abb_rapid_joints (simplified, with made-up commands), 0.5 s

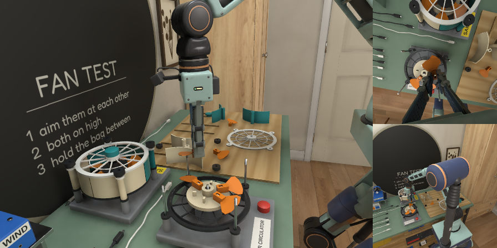R joints -4 35 35 92 -22 60 18, 493 254 182, 0 0 -100, 45 -89 0, 13. Torso joints 355. Base. Camera 322 748 442, 35 -87 -36, -94 -35 -6
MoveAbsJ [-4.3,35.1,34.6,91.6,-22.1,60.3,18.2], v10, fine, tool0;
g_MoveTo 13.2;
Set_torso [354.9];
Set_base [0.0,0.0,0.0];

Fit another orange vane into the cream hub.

MoveAbsJ [-11.8,42.5,32.7,87.7,-25.6,57.0,21.0], v150, fine, tool0;
g_MoveTo 0.0;
